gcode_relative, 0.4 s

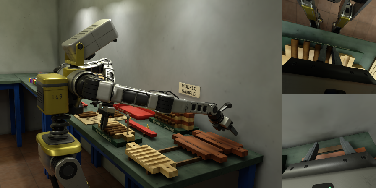R 744 -369 938, 76 0 -65, 0 -100 0, 70. L 210 39 917, -19 0 -98, 0 100 0, 17. Base. Camera -403 -1316 1400, 52 83 -19, 85 -53 3

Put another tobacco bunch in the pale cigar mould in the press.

T2 G91 G1 X0.0 Y0.0 Z0.0 A0.0 B0.0 C0.0 S32.3
